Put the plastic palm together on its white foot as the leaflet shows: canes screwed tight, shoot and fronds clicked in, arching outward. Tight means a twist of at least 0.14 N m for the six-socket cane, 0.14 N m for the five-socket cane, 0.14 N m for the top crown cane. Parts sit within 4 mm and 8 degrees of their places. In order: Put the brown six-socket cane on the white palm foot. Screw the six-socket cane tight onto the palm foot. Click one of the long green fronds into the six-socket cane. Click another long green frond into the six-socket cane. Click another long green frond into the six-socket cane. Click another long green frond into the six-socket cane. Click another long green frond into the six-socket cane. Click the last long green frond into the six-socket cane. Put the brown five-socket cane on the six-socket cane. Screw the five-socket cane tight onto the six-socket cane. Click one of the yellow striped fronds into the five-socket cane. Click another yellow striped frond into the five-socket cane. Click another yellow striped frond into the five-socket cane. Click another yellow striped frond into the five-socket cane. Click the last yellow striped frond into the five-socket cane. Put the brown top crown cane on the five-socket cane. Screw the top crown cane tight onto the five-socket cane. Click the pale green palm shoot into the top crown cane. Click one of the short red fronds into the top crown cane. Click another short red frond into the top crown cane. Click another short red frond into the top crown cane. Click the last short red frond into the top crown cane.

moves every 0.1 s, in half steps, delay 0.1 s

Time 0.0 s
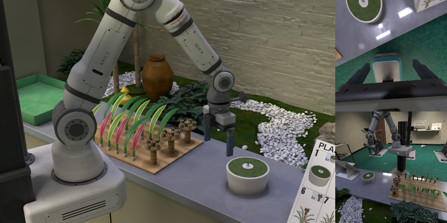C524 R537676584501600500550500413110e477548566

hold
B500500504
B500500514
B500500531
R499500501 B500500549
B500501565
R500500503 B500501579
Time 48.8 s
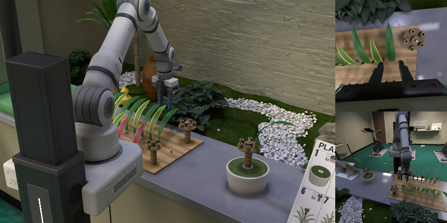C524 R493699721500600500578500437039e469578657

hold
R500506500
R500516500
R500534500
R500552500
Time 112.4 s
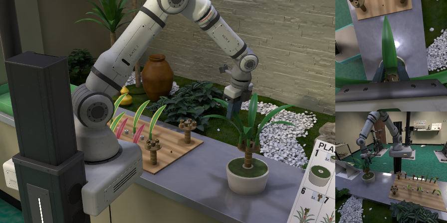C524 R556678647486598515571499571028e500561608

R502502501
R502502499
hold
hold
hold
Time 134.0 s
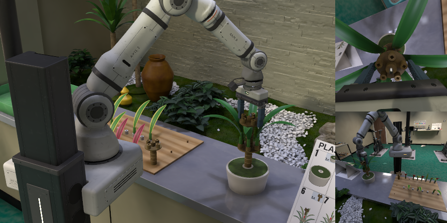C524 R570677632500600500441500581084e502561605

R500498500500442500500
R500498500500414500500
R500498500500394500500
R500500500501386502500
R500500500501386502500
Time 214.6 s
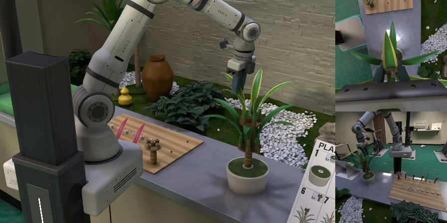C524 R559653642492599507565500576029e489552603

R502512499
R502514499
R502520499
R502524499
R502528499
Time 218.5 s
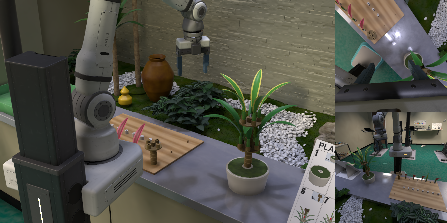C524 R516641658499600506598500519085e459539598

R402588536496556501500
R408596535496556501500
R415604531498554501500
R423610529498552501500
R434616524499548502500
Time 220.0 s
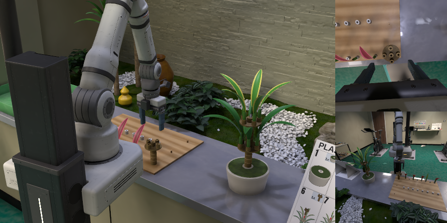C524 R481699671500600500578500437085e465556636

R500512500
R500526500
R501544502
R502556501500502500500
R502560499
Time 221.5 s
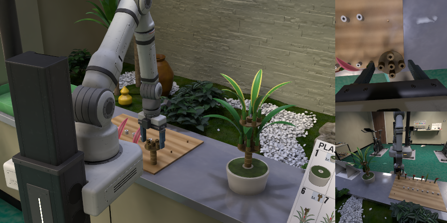C524 R481719672500600500577500436084e471571650

R500500500500500500460
R500500500500500500460
R500500500500500500490
R500500500500500500490
R500500500500500500490
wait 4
R500482500
R501460498
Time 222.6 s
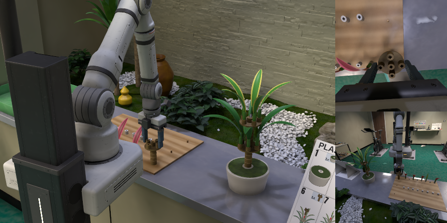C524 R481719672500600500577500436069e471571650

R507430494500494500500
R515406486500486500500
R530388473500480500500
R544382463500474500500
R555384457500468500500
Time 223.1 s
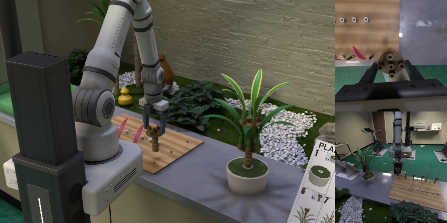C524 R484700669500600500582500443069e467556635

R560388455498464501500
R564390454498462501500
R569392455500462500500
R571394454500460500500
R575396453498458499500
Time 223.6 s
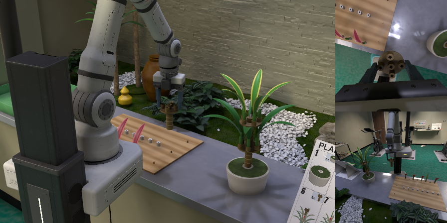C524 R500670657499600501596501472069e462542608

R577398455498456499500
R581400456500456500500
R585402455500456500500
R588406456499456498500
R592410457498456499500
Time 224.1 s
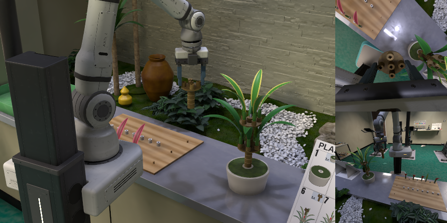C524 R520643645499600501599500511069e458538594

R597414460498458501500
R606422462500460500500
R611434464500462500500
R606458472499466498500
R600486480499472498500
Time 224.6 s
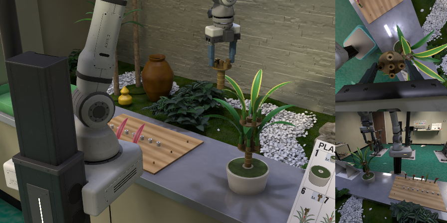C524 R546622634499600500588501547069e466540594

R585524492500476500500
R569552502500478500500
R546568511499482498500
R526568514501486498500
R511554511501490498500
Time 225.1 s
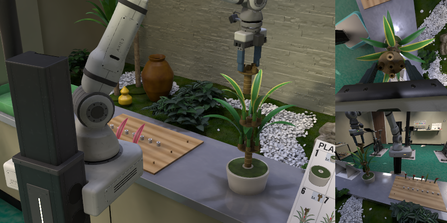C524 R566629632499600500576501565069e483547598

R504536509500492500500
R501518504500496500500
hold
hold
hold
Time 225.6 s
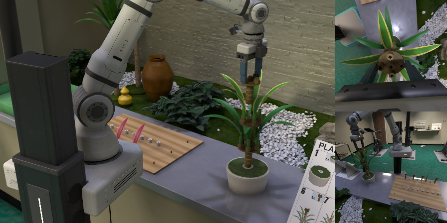C524 R568637634500600500572500570069e487550600

R503506495
R506514492
R508522490
R508526492
R505528495
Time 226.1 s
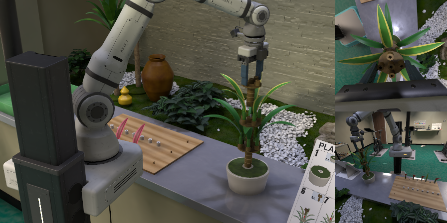C524 R569640633500600500572500570069e488550600

R501526498
R500524500
R500520500
R500518500
R500514500
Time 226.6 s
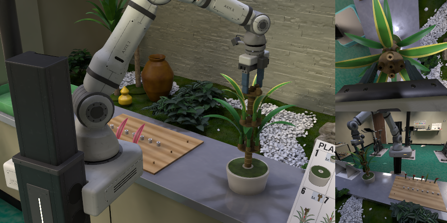C524 R570647632500600500572500570069e491552601

R500512500
R500510500
R500506500
R500506500
hold
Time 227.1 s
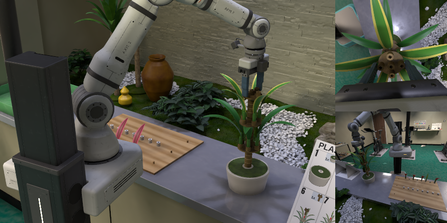C524 R570649632500600500572500570069e492552601

hold
R500506500500536500500
R500506500500574500500
R500506500500600500500
R502506499500610500500
R502506499500616500500
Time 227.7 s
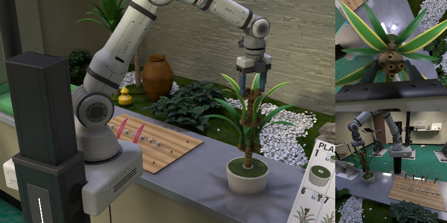C524 R570649632500600500595500532069e491552601

R502506499498618501500
R502506499498618501500
R502506499498618501500
R502506499498618501500
R501506498498618501500
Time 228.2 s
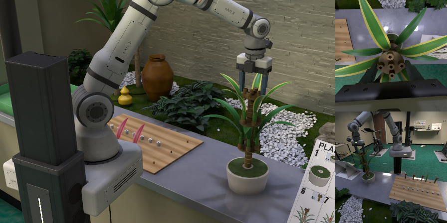C524 R570649632500600500575500434069e492553601

R499506498498618501500
R499506498498620501500
R499506498498620501500
R501506498498618501500
R499506498498618501500
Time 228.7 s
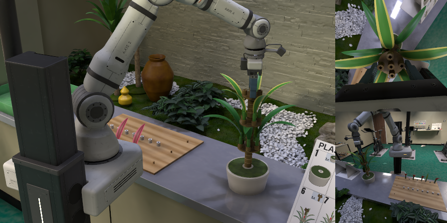C524 R570649632500600501478501403069e491552601

R499508498498618501500
R499508498498618501500
R499508498499618502500
R499508498499618502500
R499508498499618502500
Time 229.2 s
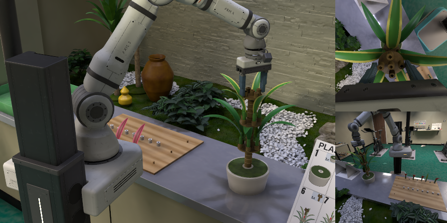C524 R570650632501600501404501472069e491552601

R499508498499618502500
R498508501499616502500
R498508501499602502500
R499508498501582502510
R499508498501548502507
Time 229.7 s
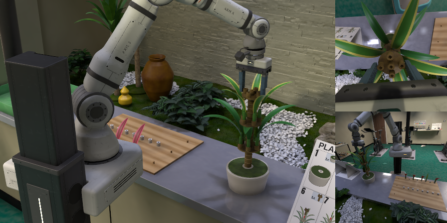C524 R570650632501600500426500567069e491552601

hold
hold
R498498501500496500500
R500496500500472500500
R500496500500442500500
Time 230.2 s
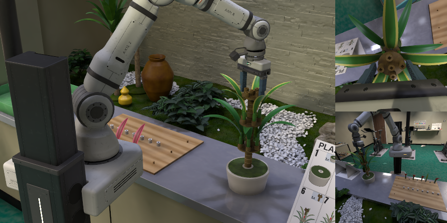C524 R570651632500600500441500581076e492553601

R500494500500414500500
R500494500500396500500
R501496502500388500500
R500498500500386500500
R500500500501386502500
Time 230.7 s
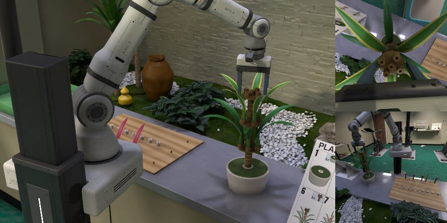C524 R570649632500600500401500516076e491552601

R500500500501386502500
R500500500502386499500
R500500500502386499500
R499500498500386500500
R500500500500386500500
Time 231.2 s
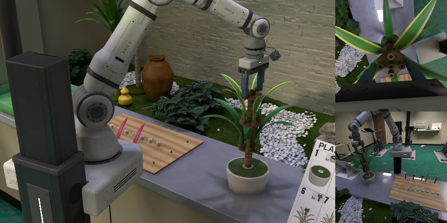C524 R570649632500600500436501423076e491552601

R500500500500386500500
R500498500501386502500
R500500500501386502500
R500500500500386500500
R500500500500386500500
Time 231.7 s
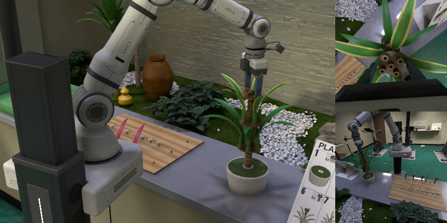C524 R570649632500600500534500406076e492553601

R500500500500386500500
R500500500500386500500
R500500500502386499500
R500498500502388499500
R500500500500390500500
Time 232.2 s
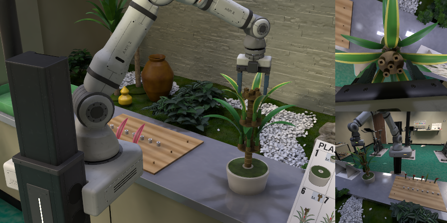C524 R570649632500600500598500482076e491552601

R500500500500398500500
R500500500500414500500
R499500498500448500500
hold
hold
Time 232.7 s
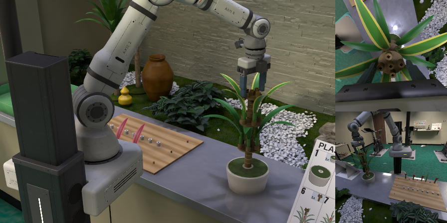C524 R570649632500600500581500558076e491552601

hold
R500500500500500500460
R500500500500500500460
R500500500500500500460
R500500500500500500460
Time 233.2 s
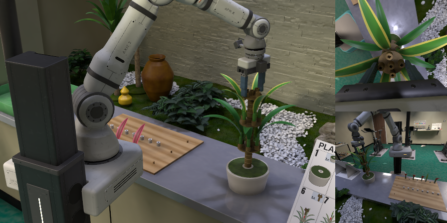C524 R570649632500600500581500559069e491552601

R500500500500500500490
R500500500500500500490
R500500500500518500490
R500500500500552500500
R500500500500582500500
R500500500500602500500
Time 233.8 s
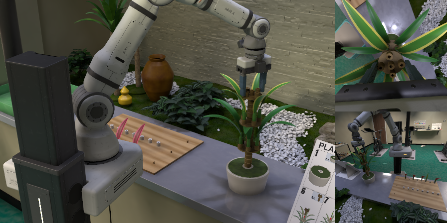C524 R570650632500600500593500538069e491552601

R500500500500610500500
R500500500500612500500
R500500500500614500500
R500500500498614501500
R500500500498614501500
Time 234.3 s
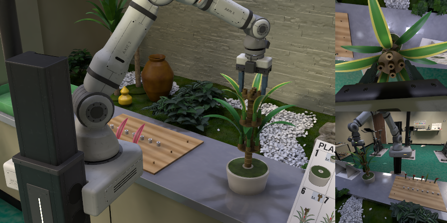C524 R570650632500600501581500442069e491552601

R500500500498614501500
R500500500498614501500
R502500499498614501500
R502500499498614501500
R499500498498614501500
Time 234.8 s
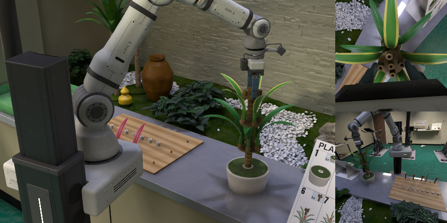C524 R570650632500600501491501400069e492553601

R499500498498614501500
R499500498498614501500
R500500500498614501500
R500500500498614501500
R499500498498614501500
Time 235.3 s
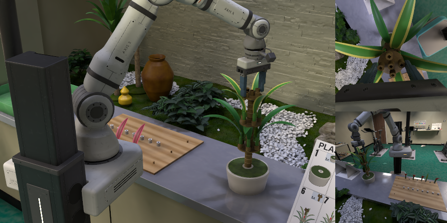C524 R570650632501600501410501457069e491552601

R499500498499614502500
R499500498499614502500
R500500500499614502500
R500500500499604502500
R500500500499588502500
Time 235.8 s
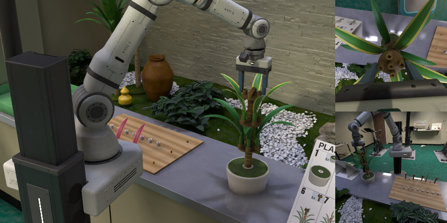C524 R570650632501600500417501556069e491552601

R499500498501560502510
R499500498501528502507
hold
hold
R501500502500484500500
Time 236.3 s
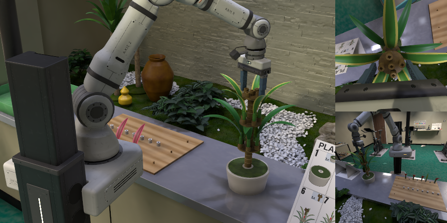C524 R570650632500600500442500581076e492553601

R500498500500456500500
R500498500500426500500
R500498500500402500500
R498498501502388499500
R498498501502384501500
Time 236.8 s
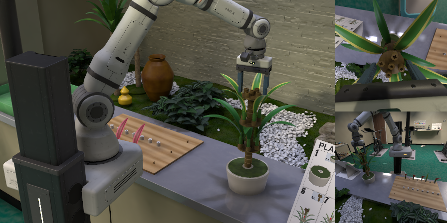C524 R570650632500600500406500535076e492553601

R500498500500384500500
R502500499500386500500
R500500500500386500500
R500500500501384502500
R500500500500384500500
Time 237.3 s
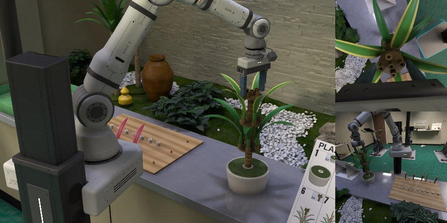C524 R570649632500600500423500436076e491552601

R500500500500384500500
R498500501500384500500
R500500500501384502500
R500500500501386502500
R499500498502386499500
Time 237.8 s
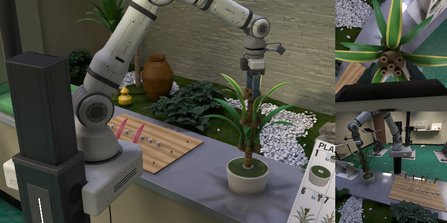C524 R570649632500600500518500402076e492552601

R499498498502384499500
R500498500500384500500
R500500500500384500500
R500500500500384500500
R500500500500384500500
